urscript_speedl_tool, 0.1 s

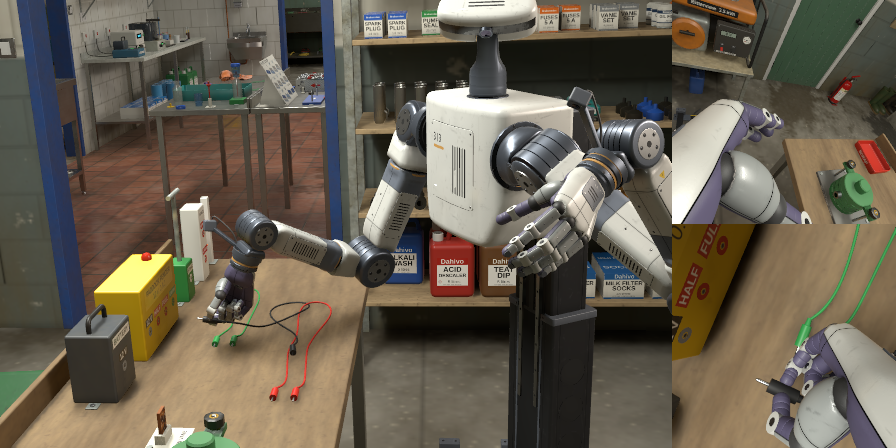R -295 709 1666, -47 62 -63, -3 70 72, 2, tips 18 34 107, 18 57 109, 6 46 63, -10 43 55, -22 43 50. L 217 356 1099, -84 52 13, 8 -11 99, 96, tips 15 12 123, 21 -106 124, 4 -106 125, -13 -107 122, -28 -104 102. Base. Camera 782, -1 29 96, 100 4 0

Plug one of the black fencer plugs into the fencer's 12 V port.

speedl(in_tool([0.085, 0.030, 0.087, 0.07, 0.31, 0.32]), a=5) # right
rq_move(253) # right
set_thumb([-0.001, 0.028, -0.019]) # right
set_index([0.000, -0.021, -0.029]) # right
set_middle([0.000, 0.000, 0.000]) # right
set_ring([0.000, 0.000, 0.000]) # right
set_little([0.000, 0.000, 0.000]) # right
speedl(in_tool([0.000, 0.000, 0.000, 0.00, 0.00, 0.00]), a=5) # left
rq_move(0) # left
set_thumb([0.000, 0.000, 0.000]) # left
set_index([0.000, 0.000, 0.000]) # left
set_middle([0.000, 0.000, 0.000]) # left
set_ring([0.000, 0.000, 0.000]) # left
set_little([0.000, 0.000, 0.000]) # left
set_base([0.000, 0.000, 0.00])
